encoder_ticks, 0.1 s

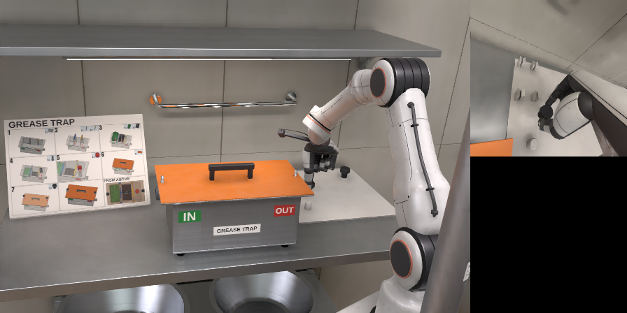R joints 22 28 97 -49 31 54, 681 -299 73, 0 0 -100, 63 -78 0, 17, tips 22 39 176, 22 93 178, 9 62 93, -14 58 82, -31 58 74. Torso joints 518. Base. Camera -352 786 761, 74 -55 -38, -58 -81 5
2297,2369,3156,1495,2401,2661,17,22,39,176,22,93,178,9,62,93,-14,58,82,-31,58,74,518,0,0,2048

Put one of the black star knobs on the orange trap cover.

2290,2301,3185,1561,2418,2557,3,22,51,173,23,80,175,9,63,90,-15,58,81,-30,59,72,518,0,0,2048
